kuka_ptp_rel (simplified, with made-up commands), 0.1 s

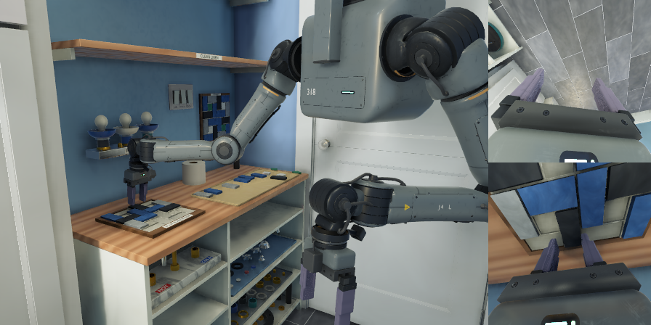R joints 25 18 37 62 32 -84 -14, 453 -654 44, 8 -12 -99, 85 52 1, 45. L joints -29 16 -16 131 12 -95 9, 268 218 56, 9 5 -99, 2 100 5, 94. Torso joints 535. Base. Camera 677 685 465, -45 -87 -21, -89 46 0

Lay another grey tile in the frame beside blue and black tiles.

R: PTP_REL {A1 -2.25, A2 -0.34, A3 1.13, A4 3.27, A5 0.22, A6 -1.57, A7 -1.01}
